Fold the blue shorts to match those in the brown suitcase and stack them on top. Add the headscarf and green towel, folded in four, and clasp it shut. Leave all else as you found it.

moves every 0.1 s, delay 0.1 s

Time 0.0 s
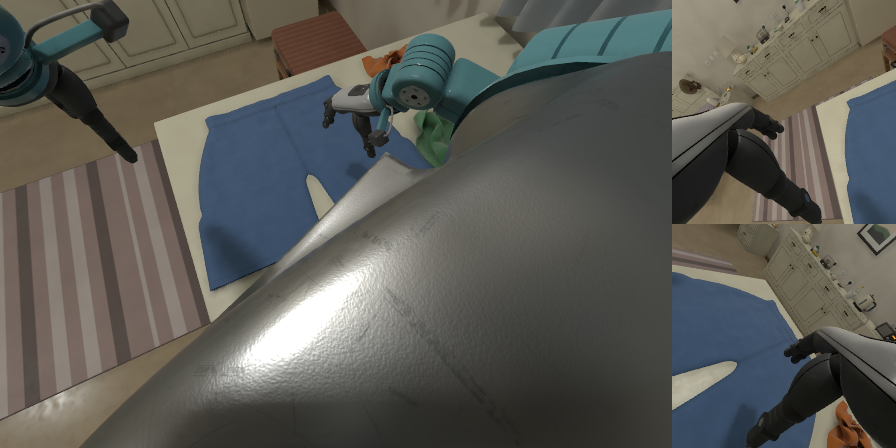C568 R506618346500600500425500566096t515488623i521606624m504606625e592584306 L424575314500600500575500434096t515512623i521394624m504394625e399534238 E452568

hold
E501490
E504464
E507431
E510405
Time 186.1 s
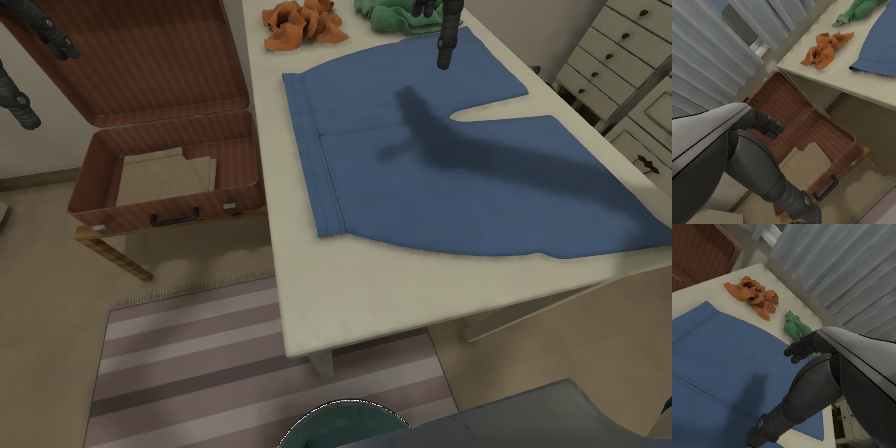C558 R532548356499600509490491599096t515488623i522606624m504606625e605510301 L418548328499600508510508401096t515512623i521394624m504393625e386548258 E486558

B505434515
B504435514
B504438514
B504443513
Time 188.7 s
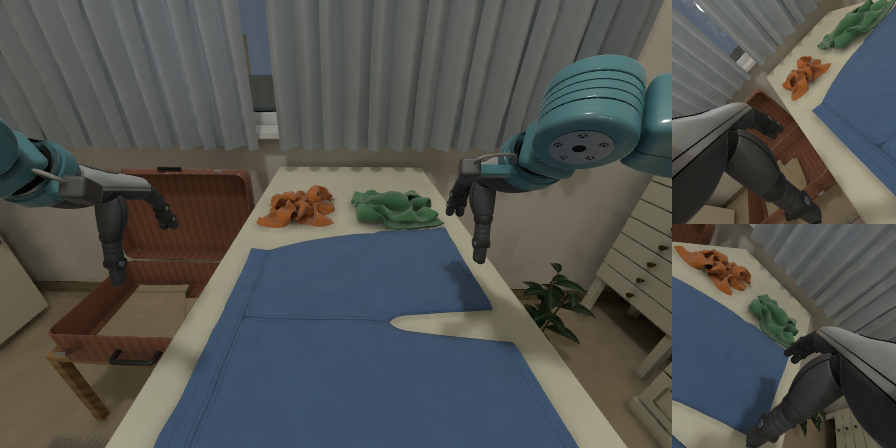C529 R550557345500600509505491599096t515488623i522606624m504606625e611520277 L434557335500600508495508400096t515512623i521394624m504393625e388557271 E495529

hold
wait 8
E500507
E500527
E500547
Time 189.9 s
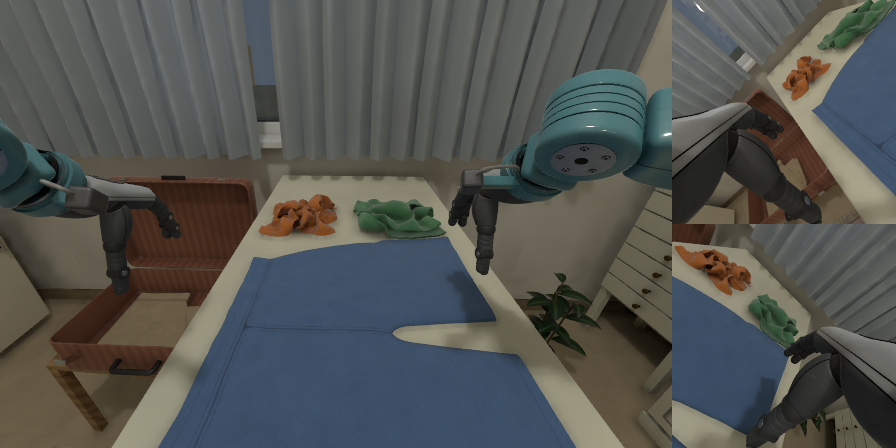C529 R551557345500600509506491599096t515488623i522606624m504606625e611520277 L434557335500600508494508401096t515512623i521394624m504393625e388557271 E495528

E500553
E500538
hold
hold
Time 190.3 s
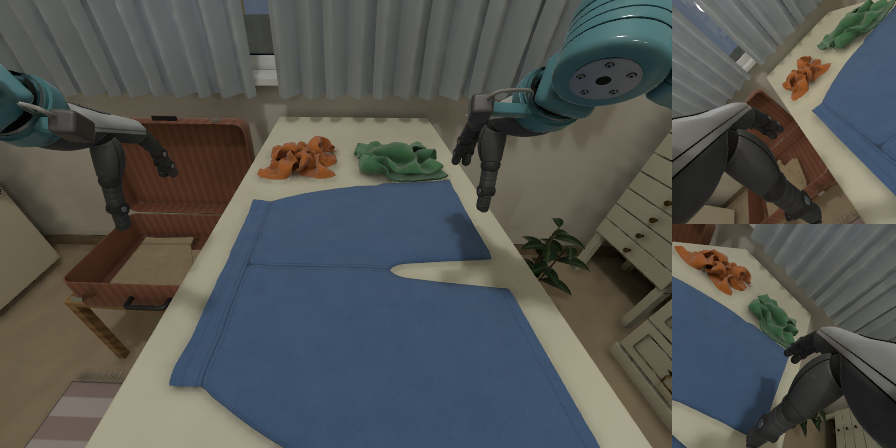C540 R551553346500600509506491599096t515488623i522606624m504606625e611516278 L434553336500600508495508400096t515512623i521394624m504393625e388553273 E495539

hold
hold
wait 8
B502501500
B504501500
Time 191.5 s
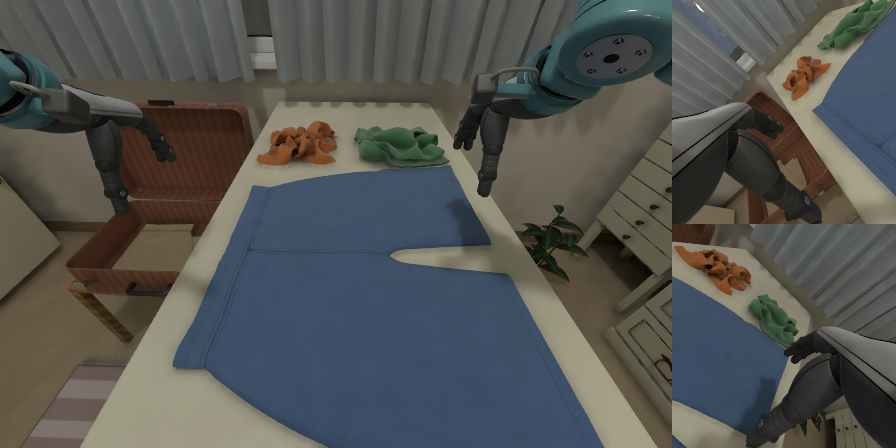C541 R551553346500600509506491599096t515488623i522606624m504606625e611515278 L434553336500600508495508400096t515512623i521394624m504393625e388553273 E495541

B506500501
B508500501
B509500501
B509500501
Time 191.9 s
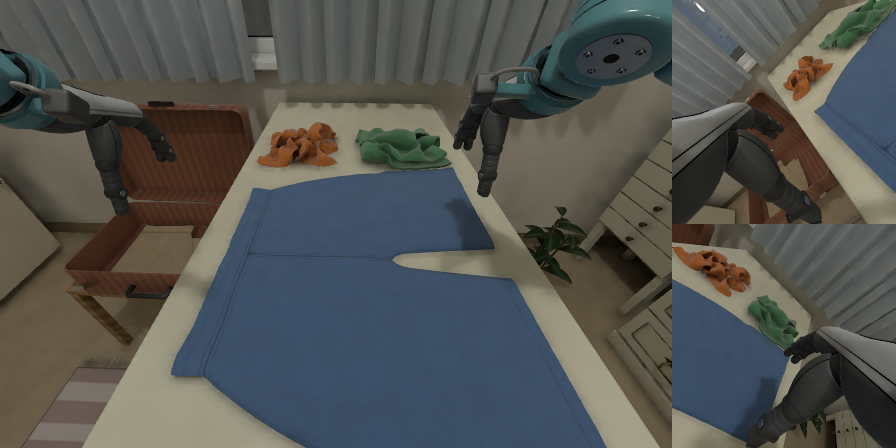C541 R551553346500600509506491599096t515488623i522606624m504606625e611515278 L434553336500600508495508401096t515512623i521394624m504393625e388553272 E495541

B509500501
B508500501
B507500501
B506500501
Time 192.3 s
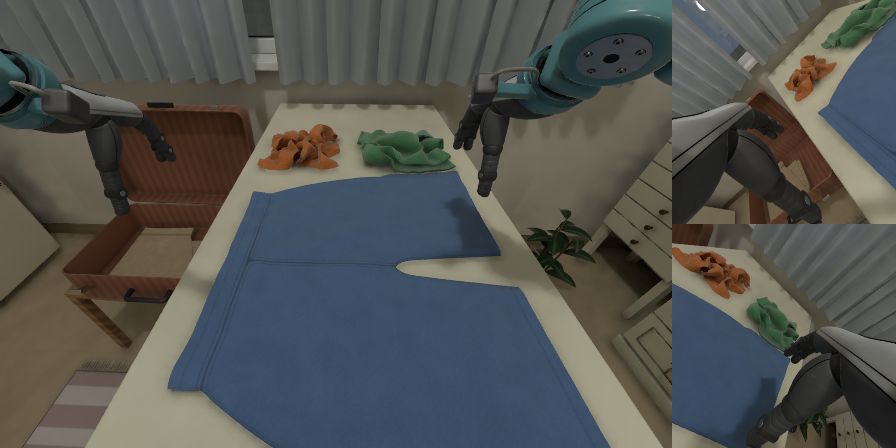C541 R551553346500600509506491599096t515488623i522606624m504606625e611515278 L434553336500600508495508400096t515512623i521394624m504393625e388553272 E495541

hold
B501500500
hold
hold
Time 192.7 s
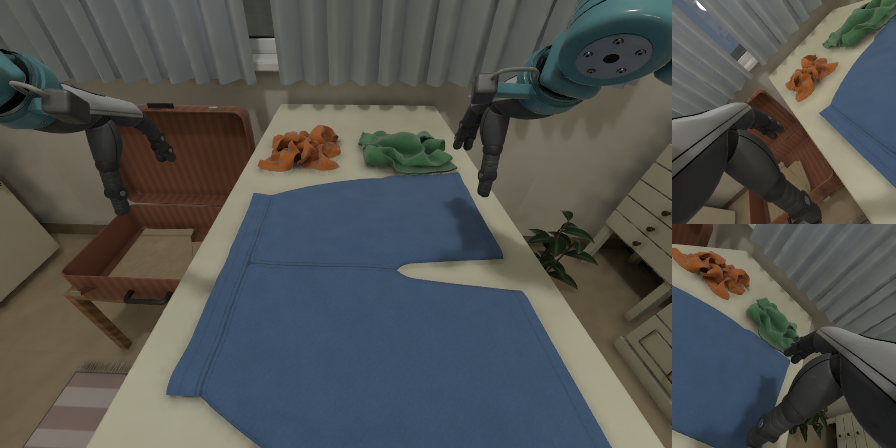C541 R551553346500600509506491599096t515488623i522606624m504606625e611515278 L434553336500600508495508400096t515512623i521394624m504393625e388553273 E495541

hold
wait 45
R504503510t500502501i499498501m500497500 L505503507t500497501i500503501m500503500
R508507520t500505501i499495501 L509507514t500495501i500505501
R510509525499500500500t500506502i499494502m500499501 L511509518499500500500m500505500
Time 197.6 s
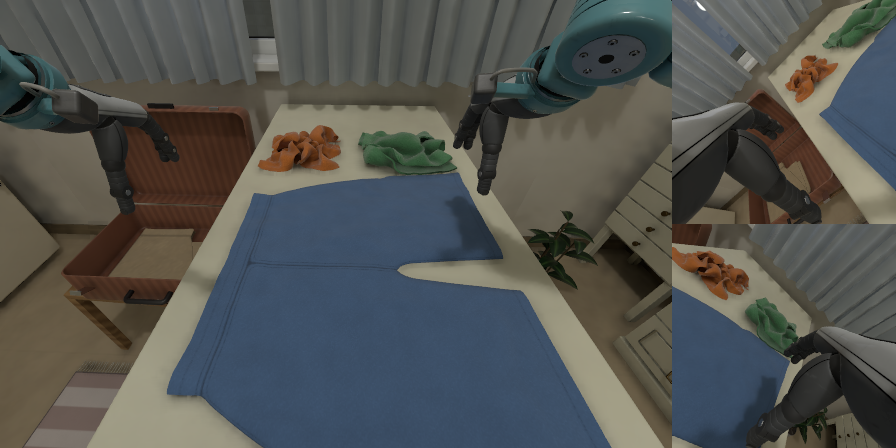C541 R552554349500600509506491599096t515489623i521605624m504605625e611516279 L435554338501600508495508400096t515511623i521395624m504395625e389553274 E495541

R510508524t500515503i500489502m500497501 L511508518t500492502i500505501m500501500
R510507524t500504500i500496500m500495500 L511507517t500482503i500511502m500505501
R510508524500500500500t500502500i500497500m500493500 L511508517t500495500i501505500m500505500
R510508524t500498499i500500499m500496499 L511507517500499500500t500499499i501503500
